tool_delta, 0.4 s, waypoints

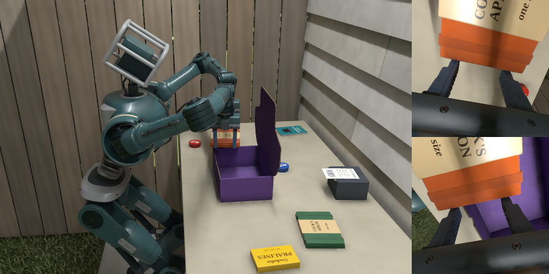R 65 606 1357, 0 100 -1, 100 -1 -8, 60. L 78 605 1537, 1 100 1, -100 1 7, 60. Base. Camera 1547, -1 39 92, 100 1 0

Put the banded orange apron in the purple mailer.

R505499499500502500499 L505499499500502500499 B499487489
